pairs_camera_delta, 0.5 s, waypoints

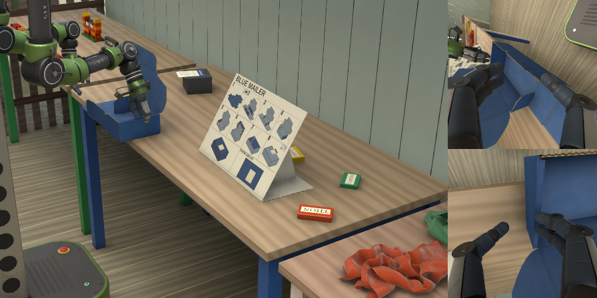R -292 -117 2405, 5 79 61, -54 -49 68, 39, tips 0 -29 145, 12 27 146, -12 28 147. L -549 -246 2599, 43 80 -41, -45 58 68, 54, tips 0 36 146, 12 -35 146, -12 -35 147. Base. Camera 995, 0 -91 -42

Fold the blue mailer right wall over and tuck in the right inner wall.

R: position x=+2 y=+13 z=+4 rotation rx=+0.9 ry=-0.1 rz=+0.1 grip=+1 thumb thumb_x=+0 thumb_y=-1 thumb_z=+0 index index_x=+0 index_y=+0 index_z=+1 middle middle_x=+0 middle_y=+0 middle_z=+0 | L: position x=-1 y=+0 z=+0 grip=+1 thumb thumb_x=+0 thumb_y=+0 thumb_z=+0 index index_x=+0 index_y=+0 index_z=+0 middle middle_x=+0 middle_y=+0 middle_z=+0 | base forward=+0 left=+0 turn_left=+0.0
